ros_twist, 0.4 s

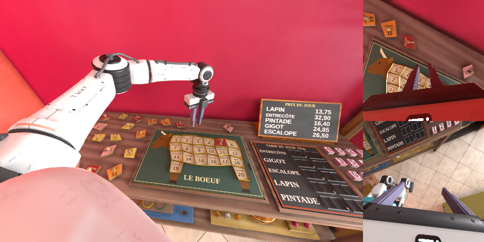R 335 -382 269, 0 0 -100, 0 -100 0, 128. L 582 281 71, 3 6 -100, 90 -44 0, 28. Base. Head 36 38. Camera 140 51 467, 64 46 -62, 59 -81 0

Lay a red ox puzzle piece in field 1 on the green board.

right_twist: {linear: {x: 0.000, y: 0.000, z: 0.000}, angular: {x: 0.00, y: 0.00, z: 0.00}}
right_gripper: {position: 0.128}
left_twist: {linear: {x: 0.000, y: 0.188, z: -0.034}, angular: {x: -0.10, y: 0.08, z: -0.95}}
left_gripper: {position: 0.028}
cmd_vel: {linear: {x: 0.000, y: 0.000}, angular: {z: 0.000}}
head: {pan: 0.00, tilt: 0.00}
